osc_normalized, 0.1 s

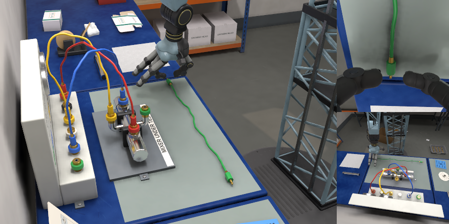R 459 -255 822, 0 -20 -98, 99 -10 2, 28, tips 0 -27 158, 30 124 157, 0 24 160, -30 125 157. Base. Camera 998 957 1574, -33 -75 -57, -91 40 0

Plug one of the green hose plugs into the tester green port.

[0.003, -0.004, -0.033, 0.000, 0.000, 0.000, 0.63, 0.000, 0.000, 0.000, 0.000, 0.000, 0.000, 0.000, 0.000, 0.000, 0.000, 0.000, 0.000, 0.000, 0.000, 0.000]
